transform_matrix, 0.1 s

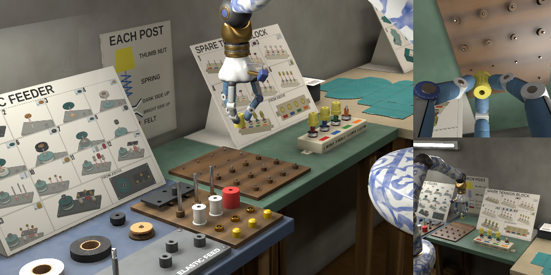R 580 -88 125, 0 0 -100, 83 56 0, 18, tips 0 -18 146, 15 8 146, -14 8 146. Base. Camera -34 1266 582, 44 -84 -32, -89 -45 -4
matrix: -0.555 0.832 -0.003 0.580 0.832 0.555 0.001 -0.088 0.002 -0.002 -1.000 0.125; gripper: 0.018; thumb: 0.000 -0.018 0.146; index: 0.015 0.008 0.146; middle: -0.014 0.008 0.146
base: 0.000 0.000 0.000

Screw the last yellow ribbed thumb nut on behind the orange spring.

matrix: -0.716 0.698 -0.010 0.555 0.698 0.716 -0.005 -0.137 0.004 -0.011 -1.000 0.130; gripper: 0.004; thumb: 0.000 -0.008 0.141; index: 0.003 0.000 0.139; middle: -0.002 0.002 0.140
